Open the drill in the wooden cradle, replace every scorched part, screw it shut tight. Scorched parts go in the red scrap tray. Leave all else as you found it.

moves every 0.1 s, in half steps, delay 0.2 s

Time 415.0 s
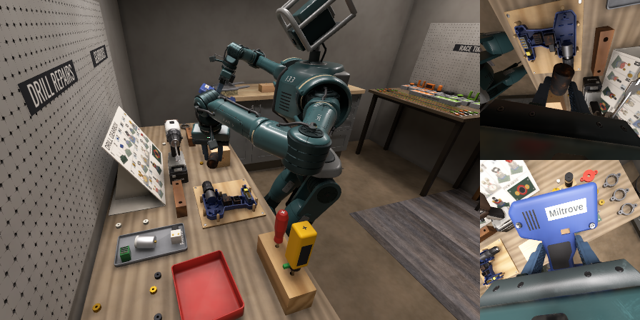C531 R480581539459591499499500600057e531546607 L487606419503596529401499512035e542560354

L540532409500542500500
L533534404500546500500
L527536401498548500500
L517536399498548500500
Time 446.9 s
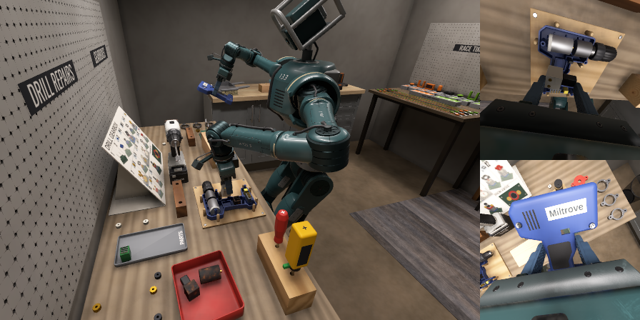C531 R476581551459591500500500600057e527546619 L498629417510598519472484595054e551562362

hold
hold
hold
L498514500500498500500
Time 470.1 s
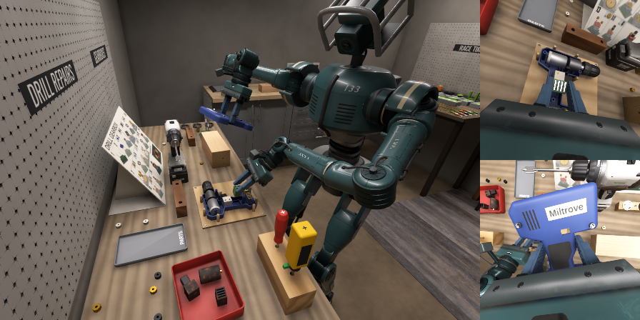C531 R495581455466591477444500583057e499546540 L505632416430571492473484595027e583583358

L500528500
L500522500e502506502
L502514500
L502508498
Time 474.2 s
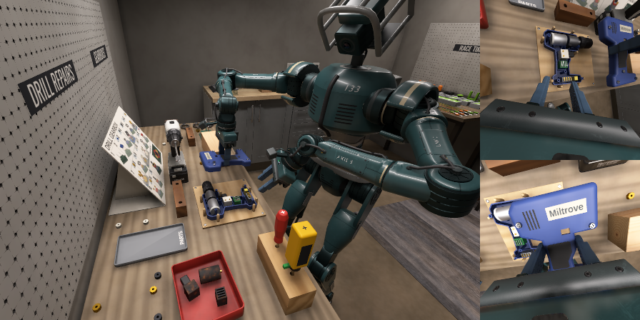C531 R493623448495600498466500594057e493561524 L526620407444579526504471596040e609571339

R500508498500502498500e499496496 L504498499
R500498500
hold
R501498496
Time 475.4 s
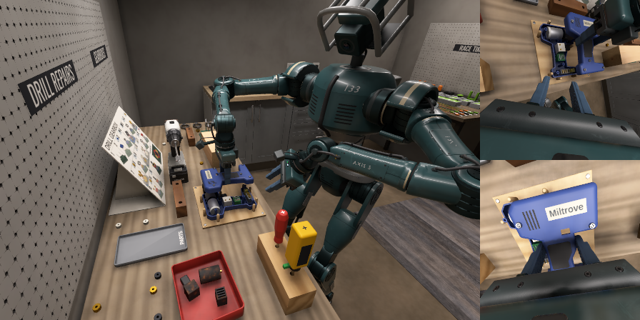C531 R496631427500600500470500596057e491566499 L530618405446577534509465593040e616570337

R505530468e507512469
R502536488e504510484
R500524498
hold
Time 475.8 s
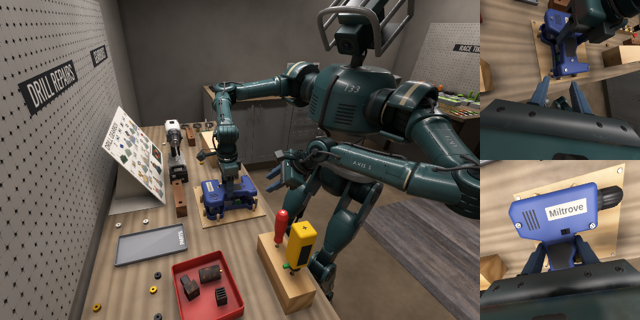C531 R498636417500600500470500596057e493568491 L530618405446577534510465593040e616570337

hold
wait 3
R498498502
hold
hold
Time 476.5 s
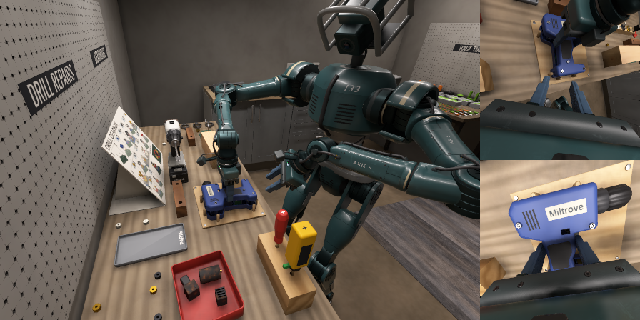C531 R498638417500600500470501596057e493569491 L530618405446577534510465593040e616570337

hold
R502504500
R502510500
hold
hold
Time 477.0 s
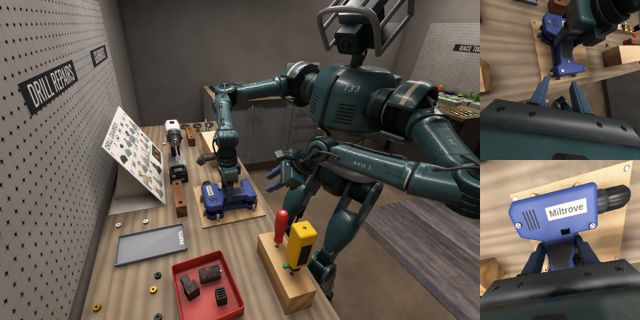C531 R498639417500600499470501596057e493569491 L530618405446577534510465593040e616570337

hold
R500502500
R500504500
R500506500
R500506500
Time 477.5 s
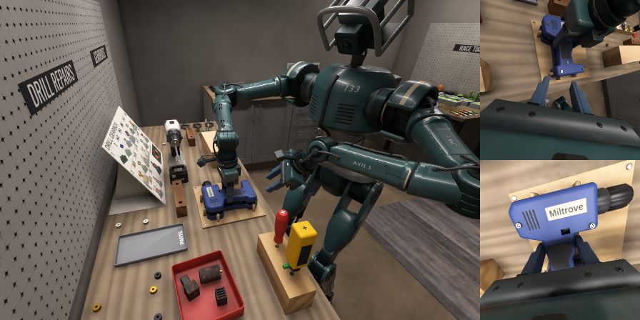C531 R498640417500600499470501596057e493570491 L530618405446577534510465593040e616570337

R502506500
R502506500
R500504500
hold
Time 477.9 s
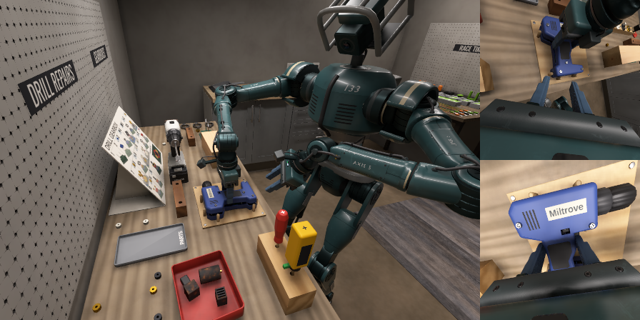C531 R498641417500600500470501596057e493570491 L530618405446577534510465593040e616570337

hold
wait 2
R502498502
hold
hold
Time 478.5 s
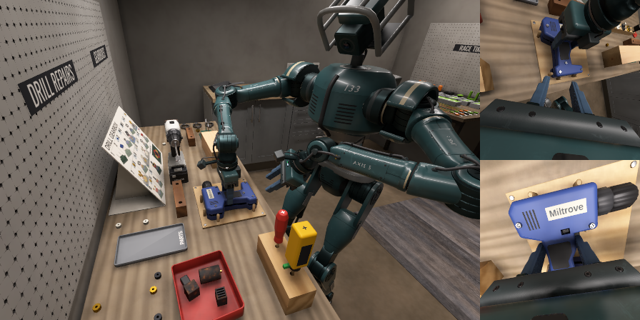C531 R498642417500600500470501596057e493570491 L530618405446577534510465593040e616570337

hold
R500512500
R500524500
R500518500
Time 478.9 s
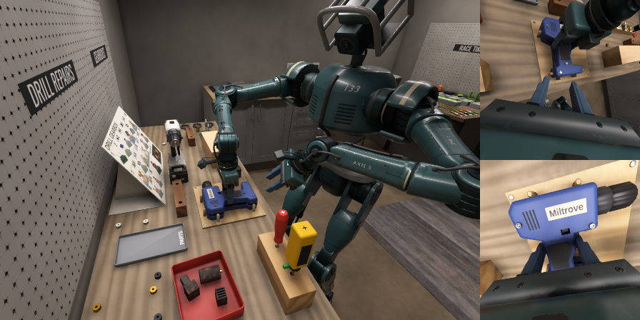C531 R498642417500600499470501596057e493571491 L530618405446577534510465593040e616570337

hold
R500502500
R500500500
hold
hold
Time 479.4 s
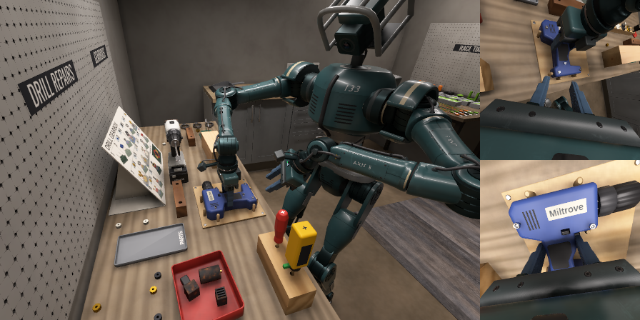C531 R498644417500600500470500596057e494572491 L530618405446577534510465593040e616570337

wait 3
R502502500
hold
hold
R500502500500500500518
hold
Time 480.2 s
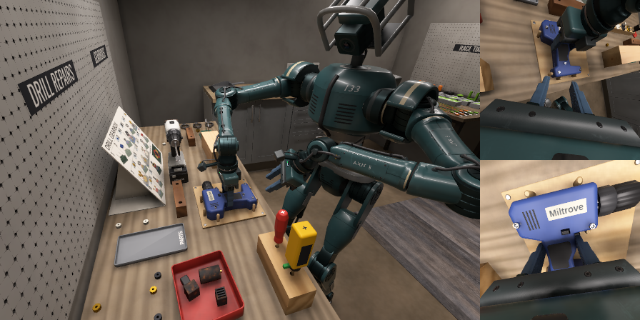C531 R498644417500600500470500596057e494572491 L530618405446577534510465593040e616570337

hold
hold
R500498500 L500498500500500500540
R500482500 L503482496
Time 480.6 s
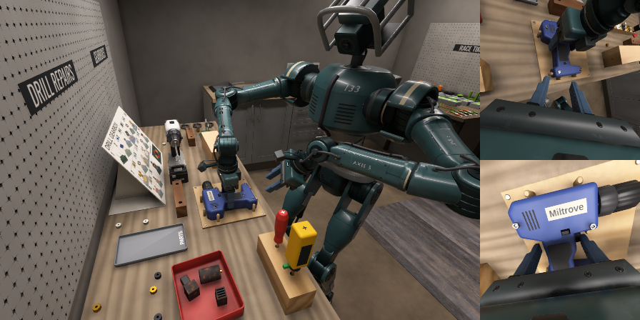C531 R498644417500600500470500596075e494572491 L530618405446577534510465593040e616570337

R500460502 L504462488498500500500
R500442510500498500500 L507440471494496499500
R498434524500494500500 L511428453492492497500
R498444552500488500500 L516428436490488497500
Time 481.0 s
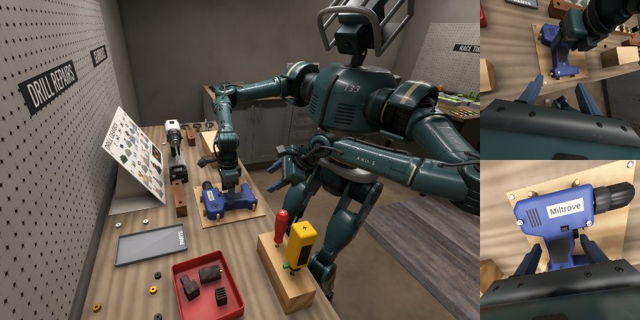C531 R498637418500600500470500595075e493569493 L531610401446578532508467594072e618565336

R495462582500480500500e490470581 L520434422486486496500e548454491
R493474598500476500500 L522444412484484496500e554460494
R495476600500476500500 L523450404484484496500e553472498
R495476600502476500500 L525460401485484494500e551480500
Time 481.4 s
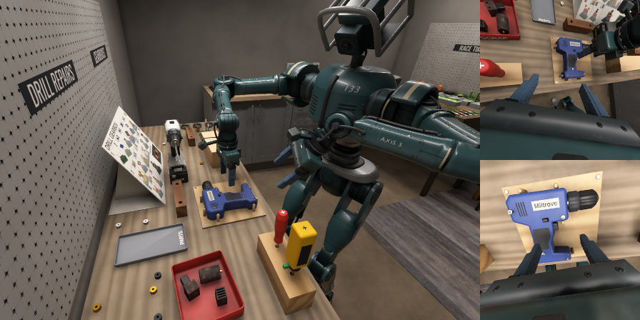C531 R497627434500600499458501591075e491562509 L535596385445581519498476597080e628556334

R495476598502476500500 L526466399485482494500e544482503
R493476600500478498500 L526474395483480493500
R495476598500478498500 L526482395483482491500
R495476596502478500500 L526496397483482491500
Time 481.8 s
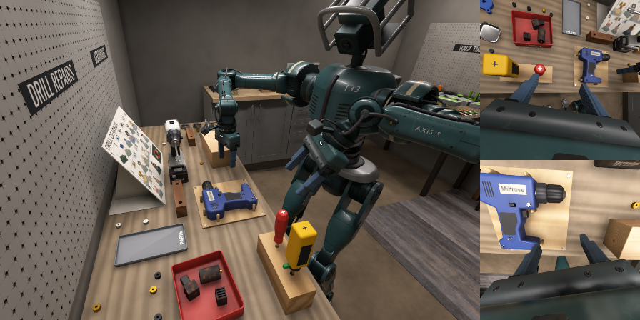C531 R496622456500600499442501582075e495559531 L541588363448585502484487598080e639553334

R494480590502478500500 L525510403485482492500
R495484572502482500500 L519524428489486494500
R498488550502488500500 L510530461494492497500
R498494526 L505524483
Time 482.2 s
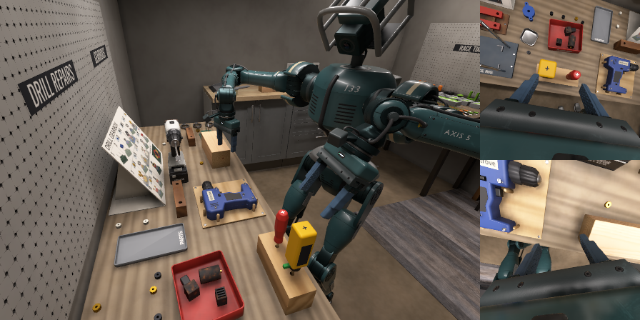C531 R495618475500600499430500572075e504558550 L546589343453588488472499596080e644553335

R499498508500498498500
hold
hold
hold
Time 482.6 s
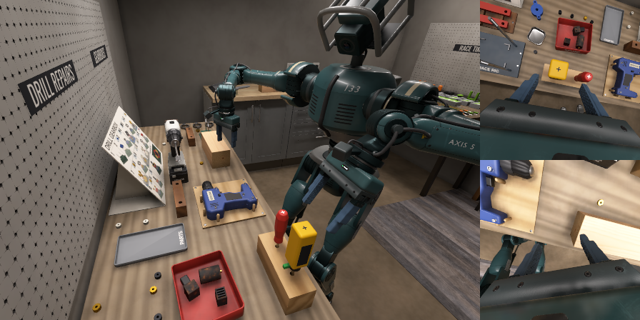C531 R495617478500600500428501570075e506558553 L547593341454588486470499596080e645554335

hold
L498500502
hold
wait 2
L495514495
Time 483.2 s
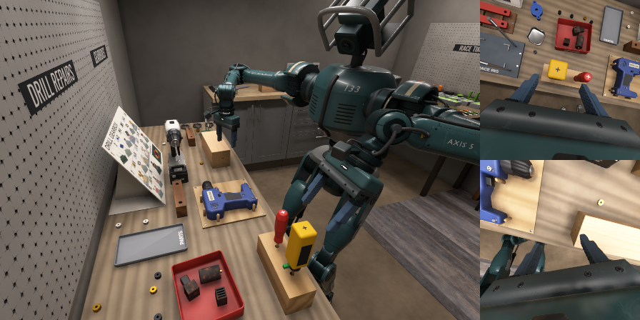C531 R495617478501600500428501570075e506558552 L547592341454588486471499596080e645554335

L491528491500502500500
L490532486
L490530486500502500500
L485536492
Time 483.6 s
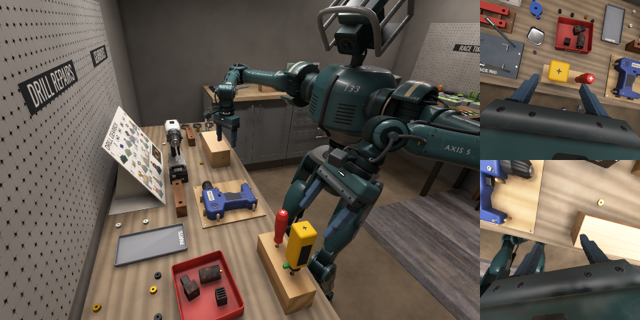C531 R495617478501600500428501570075e506558552 L545597340454588487471500596080e644556335

L479544493e484508498
L471554492e474508496
L467558491e468512497
L473550492
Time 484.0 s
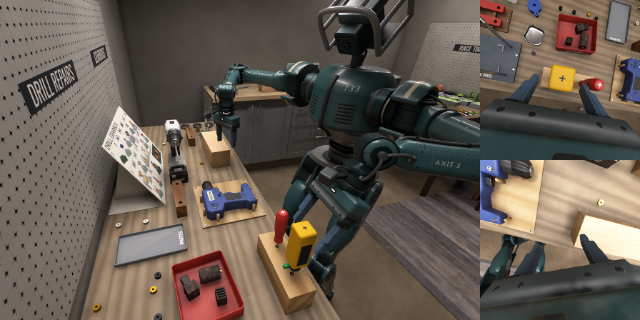C531 R495617478500600500428500570075e506558552 L541607338454588487472500596080e640558334

L483534495
L492518499
hold
hold
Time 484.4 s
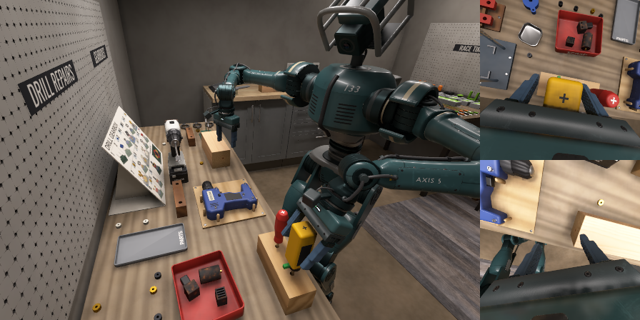C531 R495617478501600500428501570075e506558552 L537615337454588487472500596080e636560334

L500498500500500500460
L500498500500500500460
L500500500500500500460
L500500500500500500460
L500500500500500500460
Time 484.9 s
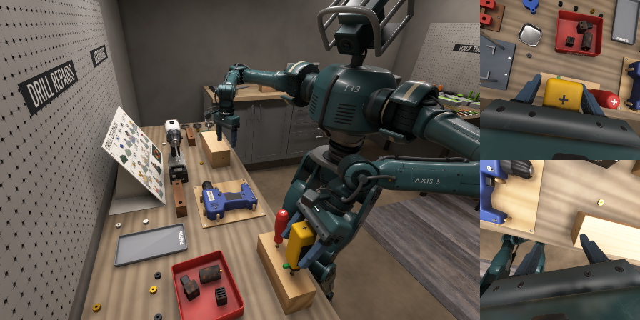C531 R495617478500600500428501570075e506558552 L537615337454588487472500596061e636560334

L500500500500500500460
L500500500500500500460
L500500500500500500490
L500500500500500500490
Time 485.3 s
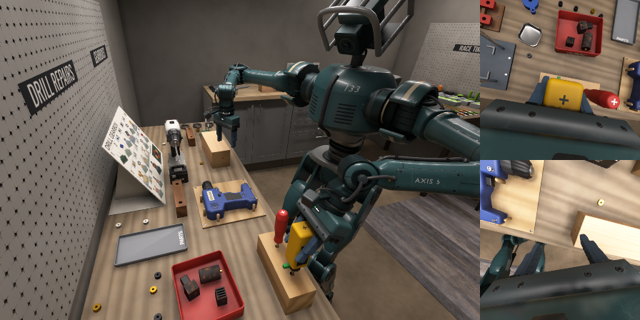C531 R495617478501600500428501570075e506558552 L537615336454588487472500596042e636560334

L500500500500500500490
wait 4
R505496491502506498503 L500478500
R512492477507514493500 L502452500
R518486462510522489500 L502420500
R524480449513530484500 L504402501
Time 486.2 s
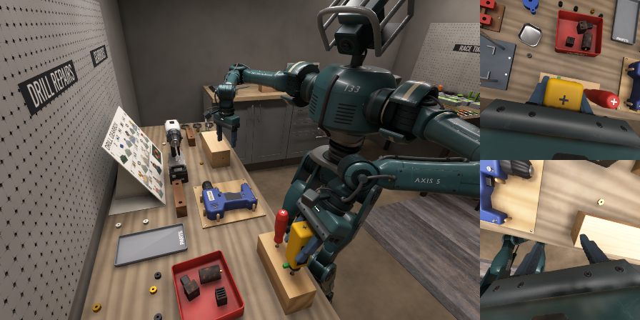C531 R495616476502600501431500572078e503558549 L537612336454588487472500596042e636559334

R531474432514540478500 L507392505498498498500
R537470419514548472500e462486407 L516398515498496498500e502460502
R544468410513552468500e468488404 L534422540500488500500
R547464404511554465500e477494412 L555450563500478500500
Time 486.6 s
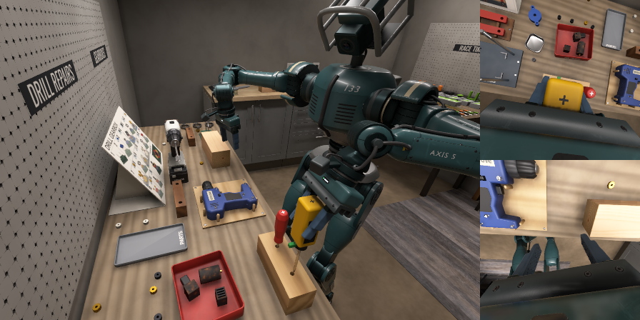C531 R501612464517598509451501587078e495556532 L538591337455588486471500596042e636552334

R547464402507554465500e485500427 L554474583500472500500
R544464399503556464500e490508434 L540488593500468500500
R542462397500556462500e494510446 L515498601500466500500
R540462397496556463500e496514457 L490506602500466500500
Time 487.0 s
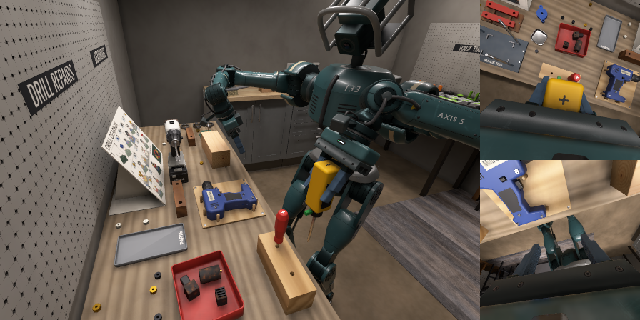C531 R511604443545589504490501600078e491556515 L548581352457588479455500589042e638547335

R538462395491556464500e497516469 L467508594500468500500
R538462395489556464500e499516478 L453508582500472500500
R536462398485554467500e500518486 L456508564500480500500
R529464405482550471500e500514488 L465506541500486500500
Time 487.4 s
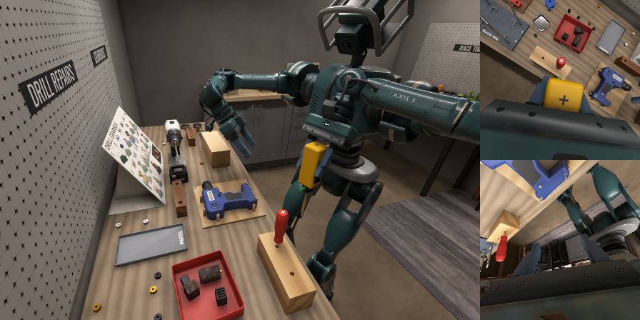C531 R520595420564574478532500595078e491559507 L544582373464588468435501576042e613541338

R525470419483542477500 L483502520
R520476434485534481500 L495500507
R513482451488524488500
R509486469491516493500
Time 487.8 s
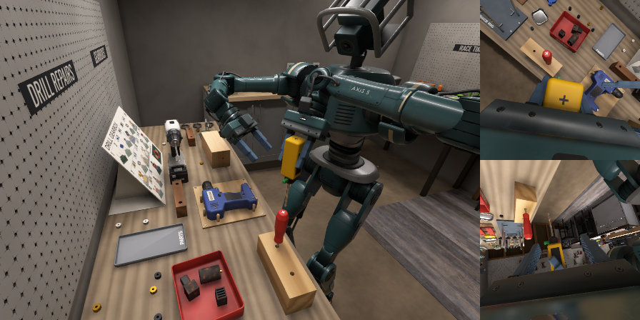C531 R526589403566558452559500580078e491561505 L538584380467588465428501570042e604540342

R504494484494510497500
R501500496498504500500
hold
R500500502
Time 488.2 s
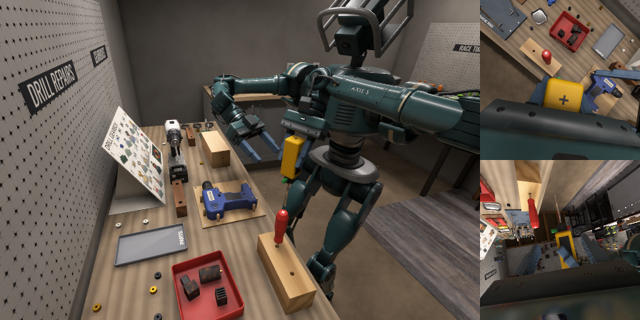C531 R528586395562550439570500571078e491562504 L538584380467588465428501570042e604540342

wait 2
R518512489
R534524477
R550534465e504506462
R557538458500502500500e505502454
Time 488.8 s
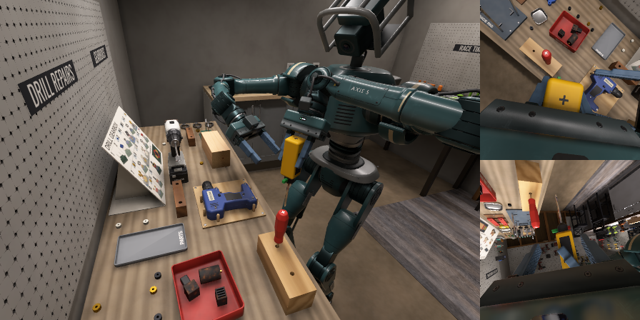C531 R531588393562550439570500572078e491564501 L538584381467588465428501570042e604540342

R552538463
R541530472
R528516486
R520508499
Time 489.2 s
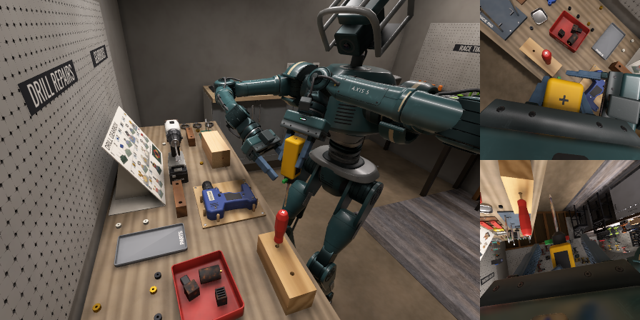C531 R542595386562550439570500571078e492565492 L538584380467588465428501570042e604539342

R515502508
R514500512
hold
R500500502
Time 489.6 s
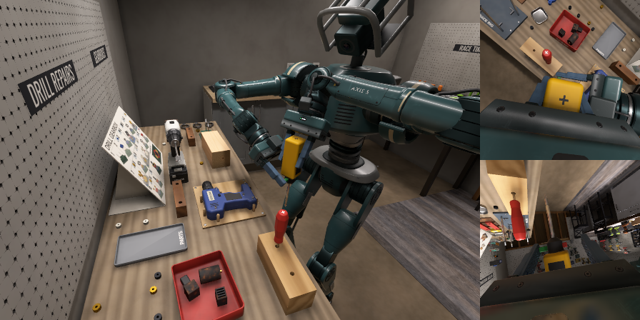C531 R546597385561550439571500571078e492565492 L538584381468588465428501570042e604539342

R485494504
R470484512
R455470530
R449460543e492484549
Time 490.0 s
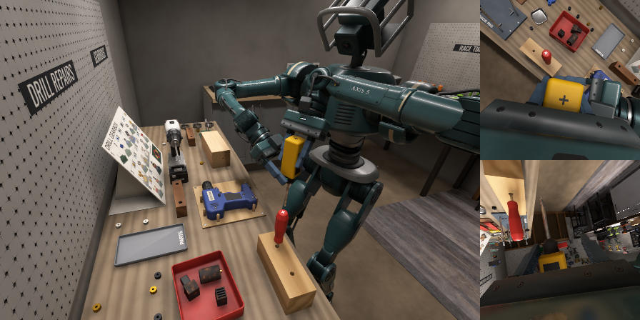C531 R544596386561550439571500571078e492565494 L538584380467588465428501570042e604539342

R457464542e495482548
R469474532
R483486518
hold
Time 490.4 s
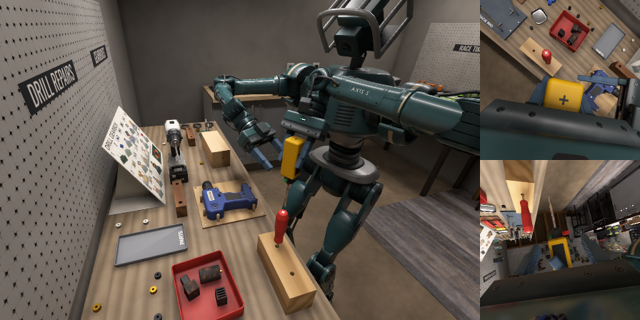C531 R535588394561550439571500571078e491562504 L538583380467588465428501570042e604539342

hold
hold
R491500517 L494500511500508500500
R482500538 L486506522500516500500
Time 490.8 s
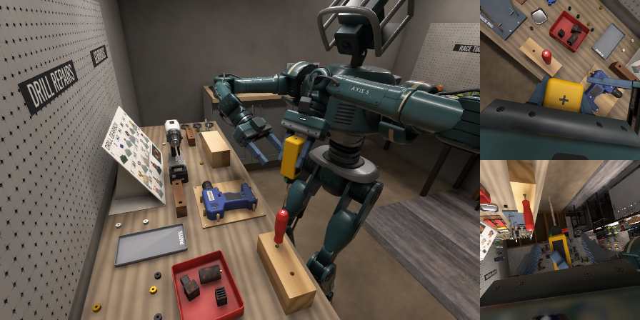C531 R533588396561550439571500571078e491562505 L538584380467588465428501570042e604539342

R472500563 L476512539500528500500
R466500580e508504580 L468516552500536500500
R462500589e513502585 L460522563502546500500
R461500593e519502586 L457526572502552500500
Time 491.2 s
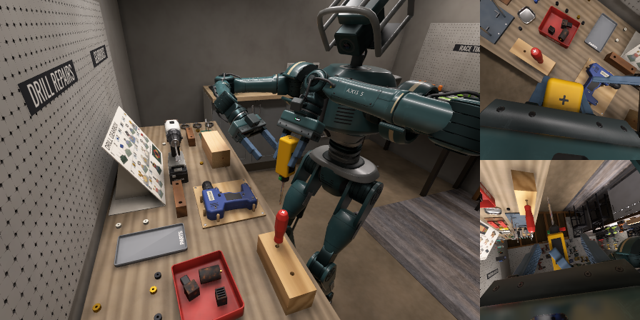C531 R528588408561550439571500571078e492563517 L533587388461588472443501582042e599541343

R459500593e524498583 L456526576500556500500
R459500593 L456524576500556500500
R461500593 L461522567500548500500
R462500591 L469518556502540500500
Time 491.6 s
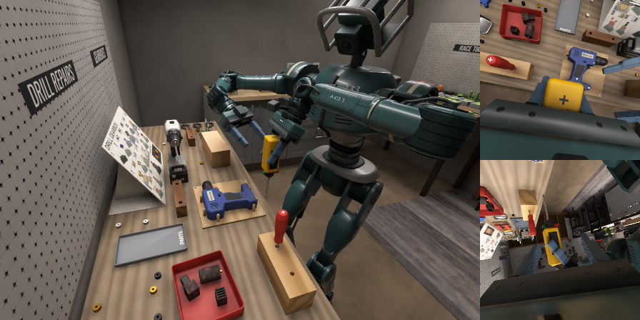C531 R519588428561550438571500571078e497563537 L523593404454588490481501598042e591546347

R460500591 L480512539502530500500
R459500593 L486506526500520500500
R459500593e538486554 L494502515
R462500591e537482548 L499500504500502500500
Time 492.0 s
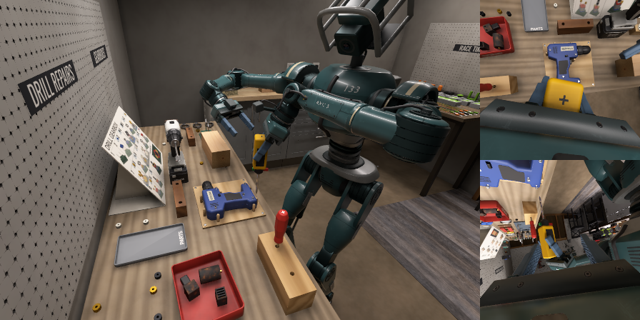C531 R510588448561550438571500571078e505563552 L518596413453588502504500600042e586549350

R462500587
R465500582
R472500564502498500500 L500498500
R481500546
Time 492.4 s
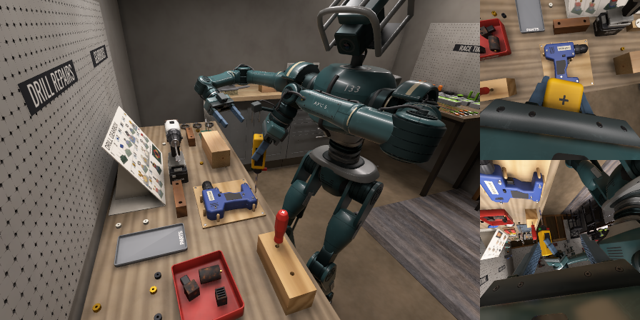C531 R502588467561549438571500571078e513560561 L518596414453588502505500600042e586549350

R490500523
hold
hold
hold
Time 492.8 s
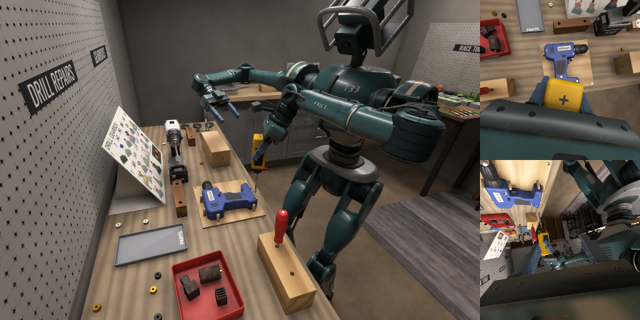C531 R499588473562550439570500571078e515560563 L518596414453588502505500600042e586549350

L493510503
L487522506500500502500
L491522505
L498514502
L502510500
